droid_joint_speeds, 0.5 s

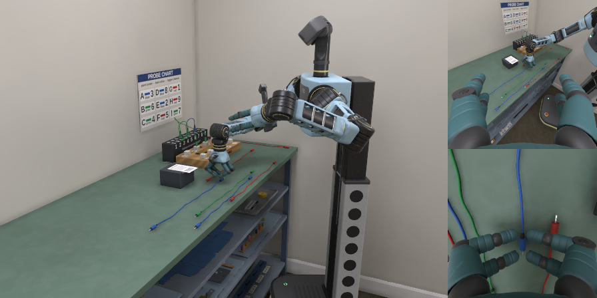R joints 49 11 -64 78 -133 94 -98, 475 -24 21, 0 0 -100, 90 -44 0, 10, tips 19 -13 109, 19 13 108, -19 13 108, -19 -13 108. L joints 139 106 -111 82 -37 103 -160, 362 462 391, 31 -86 -40, -94 -34 0, 112, tips 19 66 131, 19 -66 131, -19 -66 131, -19 66 131. Torso joints 773. Base. Camera 443 1759 685, 1 -96 -28, -100 -1 0

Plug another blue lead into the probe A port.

[-0.03, -0.04, -0.05, -0.13, -0.03, -0.12, -0.03, 0.92, 0.000, -0.002, 0.002, 0.000, 0.003, 0.002, 0.000, 0.004, 0.002, 0.000, -0.003, 0.002, 0.00, 0.00, 0.00, 0.00, 0.00, 0.00, 0.00, 0.00, 0.000, 0.000, 0.000, 0.000, 0.000, 0.000, 0.000, 0.000, 0.000, 0.000, 0.000, 0.000, 0.000, 0.000, 0.000, 0.000]
